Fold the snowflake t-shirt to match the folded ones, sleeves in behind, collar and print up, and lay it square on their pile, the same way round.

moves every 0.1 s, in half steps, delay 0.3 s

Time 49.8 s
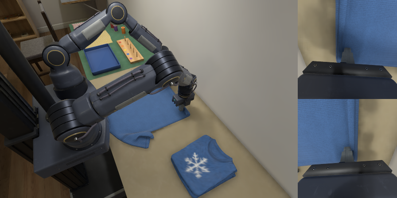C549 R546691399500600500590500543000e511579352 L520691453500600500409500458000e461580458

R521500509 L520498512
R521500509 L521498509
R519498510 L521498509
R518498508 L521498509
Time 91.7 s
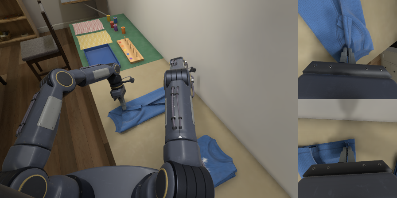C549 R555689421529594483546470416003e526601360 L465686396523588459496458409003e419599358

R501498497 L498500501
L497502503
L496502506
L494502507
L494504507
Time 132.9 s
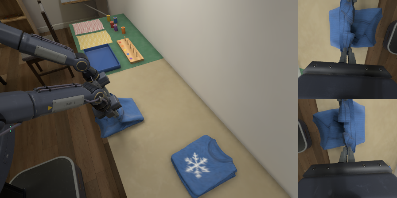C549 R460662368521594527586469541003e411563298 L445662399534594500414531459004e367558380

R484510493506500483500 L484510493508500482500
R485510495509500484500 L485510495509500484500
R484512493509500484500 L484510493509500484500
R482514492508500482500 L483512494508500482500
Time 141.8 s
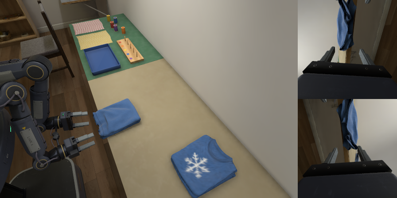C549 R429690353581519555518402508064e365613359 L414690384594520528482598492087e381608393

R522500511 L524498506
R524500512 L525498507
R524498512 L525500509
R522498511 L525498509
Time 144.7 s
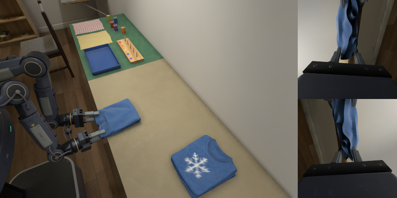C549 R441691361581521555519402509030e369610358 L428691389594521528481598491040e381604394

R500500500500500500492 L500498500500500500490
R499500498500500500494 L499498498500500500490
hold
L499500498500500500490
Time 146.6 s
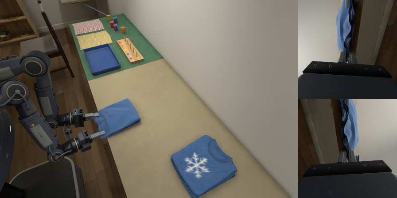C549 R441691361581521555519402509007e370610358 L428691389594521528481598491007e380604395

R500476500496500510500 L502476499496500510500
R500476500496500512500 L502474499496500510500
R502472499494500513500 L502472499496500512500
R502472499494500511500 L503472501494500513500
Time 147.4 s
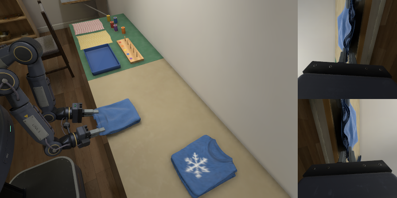C549 R442683361578533553530406514007e369594357 L429683389591533526470594486007e377588397

R509468505493500516500 L509468505493500516500
R510468504491500516500 L510468504494500517500
R510468504491500516500 L510468504492500518500
R512466504492500518500 L510466504492500518500
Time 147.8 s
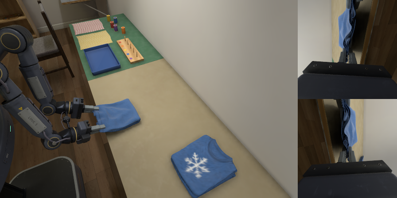C549 R443678362574544551540410519007e370581353 L430678390587544524460590481007e372576399

R512466504492500518500 L510466504492500518500
R513464506492500518500 L513464506492500518500
R511464506492500518500 L511464506490500519500
R510462504493500520500 L510462504490500519500
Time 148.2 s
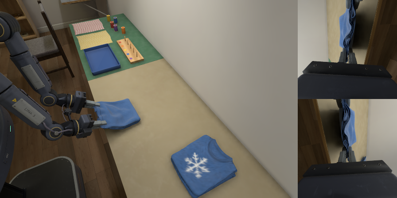C549 R446671363567557548552418525007e372568346 L433670391580557521448582476007e366564398

R512462504491500521500 L510462504492500518500
R512462504490500519500 L512464504493500520500
R513462506492500518500 L513462506493500520500
R510462504492500518500 L512462504492500518500
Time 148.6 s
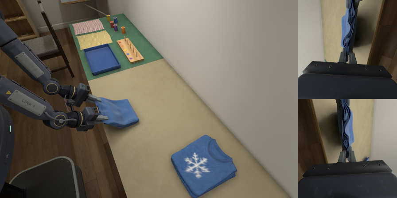C549 R448663365558568544562428529007e377554334 L435663393571568517438572470007e359553395

R512462504492500518500 L512462504491500516500
R513462506492500518500 L512462504491500516500e507500398
R513462506492500518500 L512462504492500518500e509510410
R510462504492500518500 L512462504492500518500e511514435
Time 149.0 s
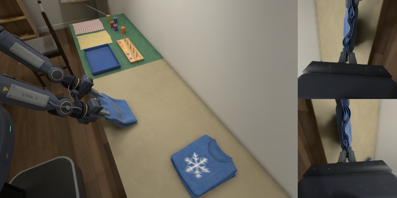C549 R451655366549578539572439534007e385546317 L438655394561578512428561467007e356546381

R506464504494500517500 L505466507492498518500
R504466505493500516500 L502466506494500517500
R501466504491500516500 L501464504494500517500
R499466503494498517500 L501466502493500516500
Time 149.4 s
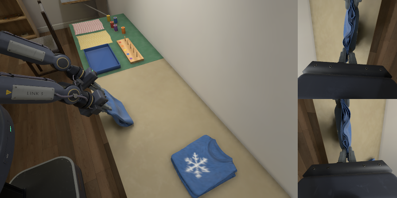C549 R455648367538586534579451537007e394546302 L442647395551586507421550463007e358547364

R498466501494498517500 L500468500493500516500
R500468500493500516500 L499468503493500516500
R498470501493500514500 L498470501493500514500
R498472501494500513500 L498472501493498514500
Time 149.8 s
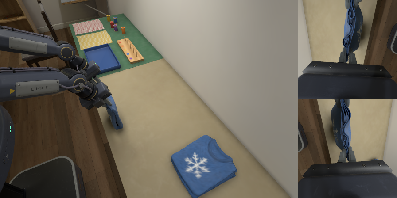C549 R455641368527592529584462539007e398547297 L442640395540591502416538461007e359548360

R498472501494500513500 L498472501494500513500
R497474499494500511500 L497474499494500513500
R497474499494500511500 L497474499496500510500
R496476500496500510500 L497476499496500510500
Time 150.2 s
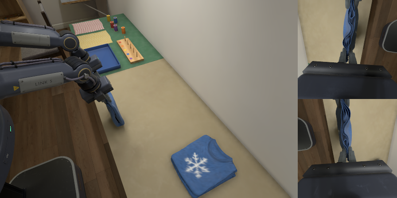C549 R456634368517595525587473541007e399548297 L443634396530595498413527459007e360549362

R496480500497500510500 L497478499495500509500
R496486500498500505500 L496488500
R497494499 L496496500499500503500
hold
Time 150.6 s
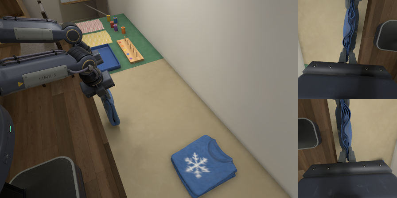C549 R456629368510597521589482542007e401550298 L443629395522597494411518458007e362551364

hold
hold
hold
hold
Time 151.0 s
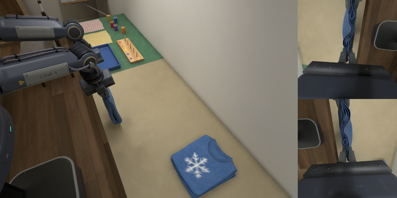C549 R455627368507598520589485542007e401551299 L442628395520598493411515458007e362551365

L496498500
hold
hold
hold
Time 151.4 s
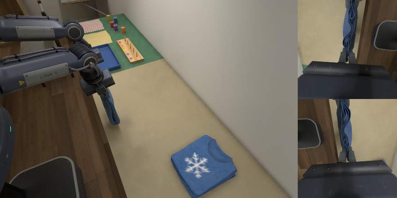C549 R455628368507598520589485542007e401551299 L442628395520598493411515458007e362551365

hold
hold
hold
R495498498 L496498500 B501500500
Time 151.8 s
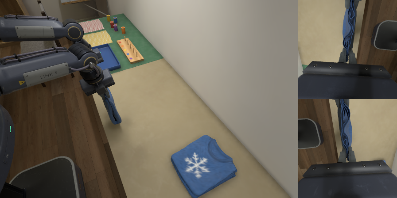C549 R455628368507598520589485542007e401551299 L442628395520598493411515458007e362551365

R492498497 L493498499 B502500500
R492498497 L490498497e499500492 B503500500
R490498497 L490498496 B505500500
R487498494 L487498494 B506500500
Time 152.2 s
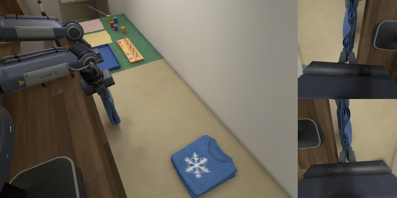C549 R455628368507598520589485542007e401550299 L442628395520598493411515458007e362551365

R486500493 L487498494 B507500500
R484498491 L482498492 B508500500
R482498492 L481498490 B509500500
R479498491 L479498491 B510500500
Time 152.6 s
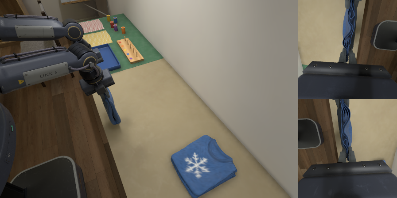C549 R455628368507598520589485542007e402549298 L442627395520598493411515458007e363550364

R477498490 L477498492 B511500500
R475498491 L475498491 B512500500
R474500489 L474498489 B512500500
R474498489 L474498489 B513500501
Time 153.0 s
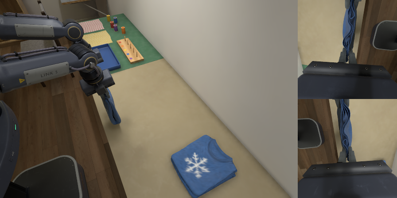C549 R455628368507598520589485542007e403547298 L442627395520598493411515458007e364548364

R471496486 L471498488 B514500501
R471498488 L471500488e483490485 B515500500
R469498487 L469498487 B516500500
R469498487 L471498486 B516500500
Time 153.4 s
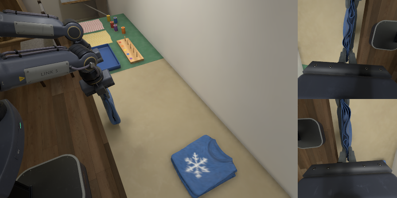C549 R455628368508598520589484542007e406544297 L442627395520598493411515458007e364544365

R467498487 L468498485 B516500500
R466498485 L466498485 B516500500
R465498484 L464498484 B517500500
R468500485 L467498487 B518500500
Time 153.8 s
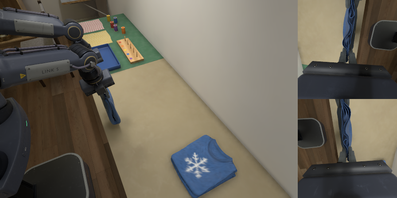C549 R455628368507598520589484542007e408541297 L442627395520598493411515458007e366541365

R466500485 L466498485 B518500501
R466498485 L466498485e476488488 B518500501
R466496485 L464498484e476490488 B517500500
R466498485 L465498484e477488490 B517500500
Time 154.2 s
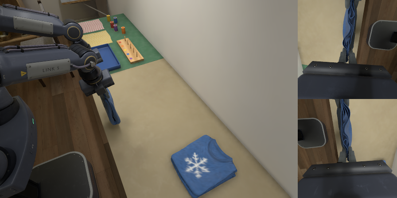C549 R455628368508598520589484542007e411538296 L442627395520598493411515458007e367537366

R464498484 L466498485e475488493 B518500500
R466498485 L466500485e476488494 B518500500
R469500487 L469500487e474490495 B517500500
R468498485 L468498485e474490495 B516500500
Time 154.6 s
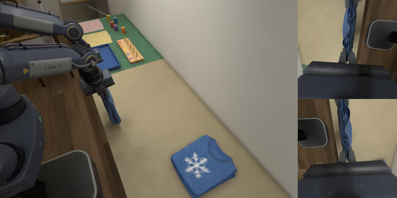C549 R455628368507598520589484542007e414535296 L442627395520598493411515458007e367535367

R468498485 L469498487e476492494 B516500500
R469498487 L469498487e476492494 B516500501
R472500490499502503500 L471500488e479492496 B515500501
R471498488 L471500488e477492496 B514500500
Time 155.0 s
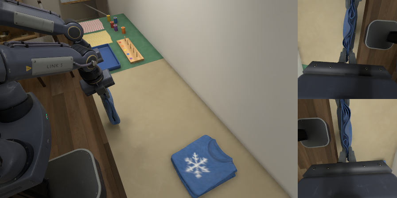C549 R455628368507598520589485542007e417533296 L442627395520598493411515458007e368532369

R473498487500500500500 L474498489e480492497 B513501500
R474498489 L474498489e480494497 B512501500
R475498491 L475498491e482494499 B512500500
R479498491 L477500492e484496498 B511499500
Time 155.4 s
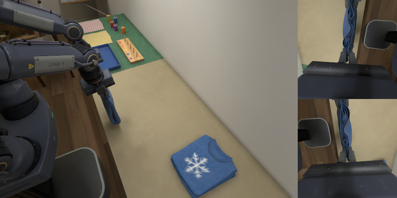C549 R455628368507598520590485542007e420531296 L442628395520598493411515457007e369530371

R482500492 L482498492 B510500500
R482500492 L482498492 B509500500
R483498494 L484498493 B508500500
R487498494 L487500494 B506500500
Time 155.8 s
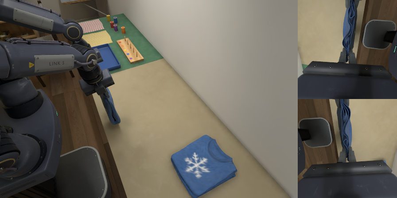C549 R455627368507598520589485542007e421530296 L442627396520598493411515458007e369529373

R487498494 L487498494 B505500500
R490498496 L488498496 B504500500
R492498497 B504500500
R495498498 L495500498
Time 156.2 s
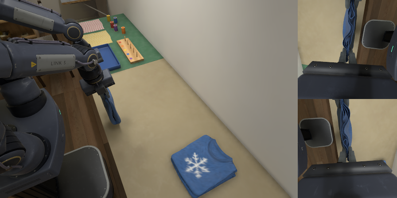C549 R455628368507598520589485542007e423530295 L442628395520598493411515458007e369528374

hold
hold
R496498500
hold
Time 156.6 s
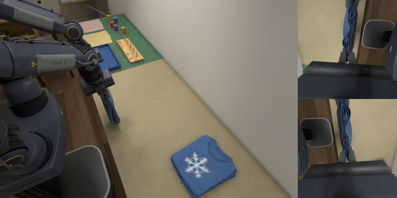C549 R455628368507598520589485542007e423529295 L442627396520598493411515458007e369528374

L498498501
hold
hold
hold
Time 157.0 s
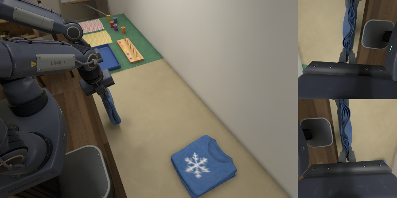C549 R455627368507598520589485542007e423529295 L442627395520598493411515458007e369528374

B501499500
B503494500
B506486501
B509476502
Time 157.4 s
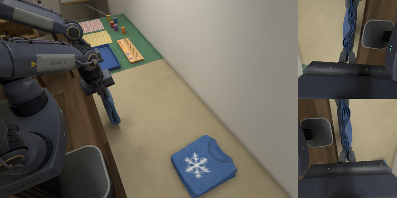C549 R455627368507598520589485542007e423529295 L442627395520598493411515458007e369528374

B513468502
B516461502
B520454503
B522448504
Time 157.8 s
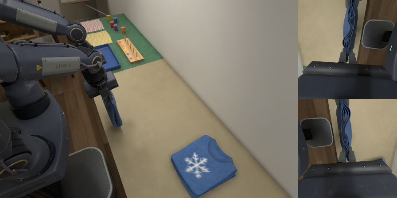C549 R461627363507598520589485543007e428529292 L447627391520598493411515457007e373528370

B524443504
B526438504
B527436504
B527434504
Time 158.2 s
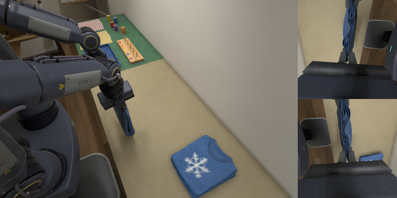C549 R477627350507598520589485543007e443529279 L463627377520598493411515456007e388528357

B528433505
B527435505
B527436504
B525440503
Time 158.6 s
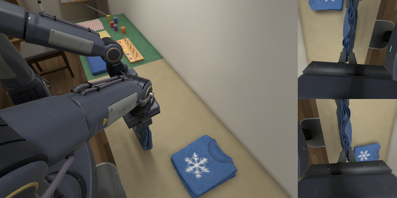C549 R496627334507598520588485544007e466529260 L482627361520598493412515455007e410528338

B524444504
B521451504
B518456503
B515463502
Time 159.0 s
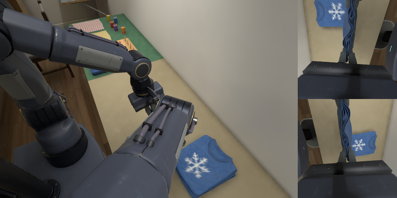C549 R521628313506598520588485545007e489529242 L506627340520598494412515454007e432528319

B512472502
B509479501
B505488501
hold
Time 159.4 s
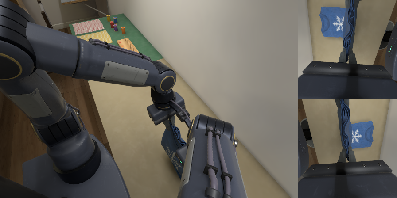C549 R535627302506598520587485546007e505529229 L520627329520598494413515454007e447528306

hold
hold
hold
hold
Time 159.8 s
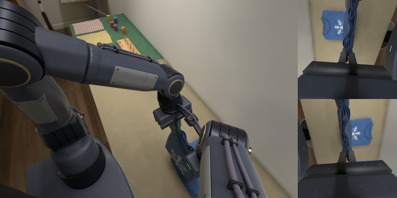C549 R538627299506598520587485546007e510529226 L524627326520598494413515453007e452528302

hold
hold
hold
hold
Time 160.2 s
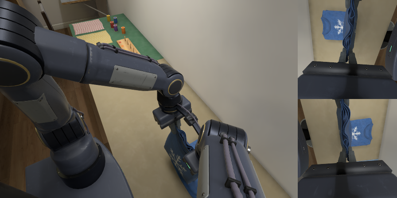C549 R538627300506598520587485546007e510529226 L524627326520598494413515453007e452528302

hold
hold
hold
hold
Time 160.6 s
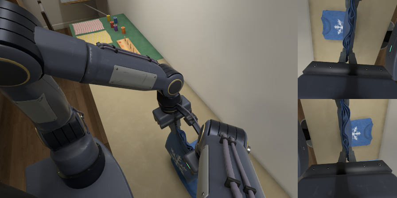C549 R538627300506598520587485546007e510529226 L524627326520598494413515453007e452528302

R500500494 L498500494
R500500489499498503500 L500500489499498503500
R500500485 L500500483
R502500484499496503500 L499502481499498503500
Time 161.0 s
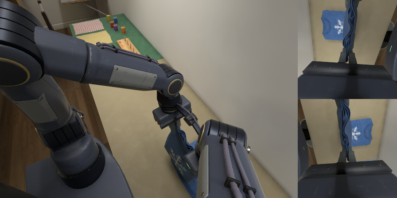C549 R538627300506598520587485546007e510529226 L524627326520598494413515453007e452528302

R501502482499496503500 L499502481499496503500
R501502480497496503500 L499502481497496503500
R501502480 L501502480
R502502484499498503500 L499502481499498503500
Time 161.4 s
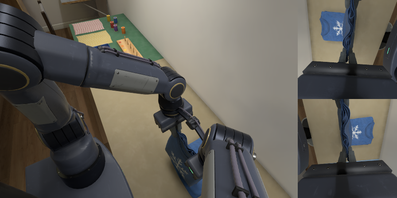C549 R539628296504598520587487548007e510529224 L524628323518598493413513452007e452528300

R502502484499498503500 L500500483499498503500
R501500487 L499500486499498503500
R499498492498498501500 L499500492498498501500
hold
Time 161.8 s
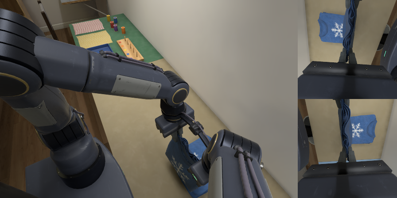C549 R540629293501598519586489550007e509530222 L524629319517598493414511450007e453529298

hold
hold
R501504502498500501500 L499502503499500503500
R501508504497500503500 L501508504
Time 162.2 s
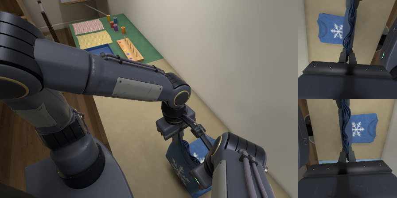C549 R540629291501598518585490551007e509530222 L525629317516598492415510449007e453529297

R504510505498500505500 L504510505498500505500
R506510504498500505500 L504510505498500505500
R506510504498500505500 L507510506498500505500
R507510506497500503500 L507510506497500503500
R509510507497500503500 L509510505495500504500e528510500
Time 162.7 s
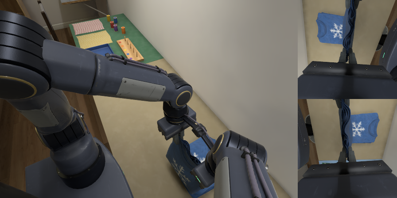C549 R541630292499599517586492551007e511530224 L525630318514599491414508449007e456530298

R511510506498500505500 L509508507496500506500e530512499
R511510506498500505500 L512508508498500505500
R514508509498500505500 L514508509498500505500
R515506511496500506500 L515508511498500505500
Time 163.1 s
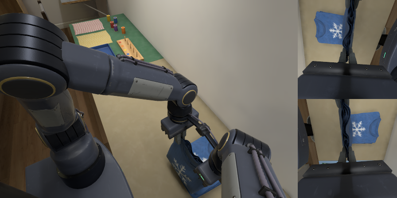C549 R543632293496599515586496551007e515532227 L527632319511599489414504449007e461532299

R518506512 L518508512498500505500
R520506512497500503500 L520506512495500504500
R520506512496500506500 L520506512495498504500
R522508513496500506500 L522506513496498506500
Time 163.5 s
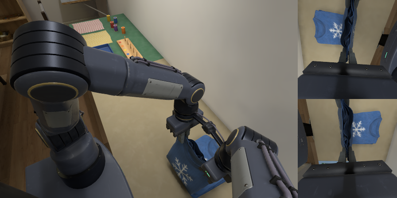C549 R547635295491599513586501551007e519534231 L531635322507599487414499449007e468534300

R522510513496500506500 L522508513498500505500
R522510513498500505500 L523510515498500505500
R522510513498500505500 L523510515498500505500
R523510515497500503500 L522512513498500505500e538524509
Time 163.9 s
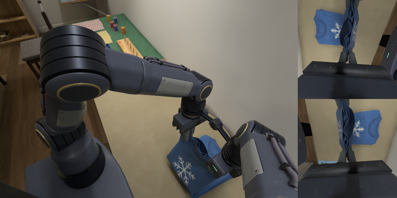C549 R551636298488599510586505551007e524537235 L536636324503599484414494449007e474537302

R523512515497500503500 L523514515497500503500e535524507
R523514515497500503500 L523514515497500503500
R525516514498500505500 L524514516497500503500
R526516516 L525516514497500503500
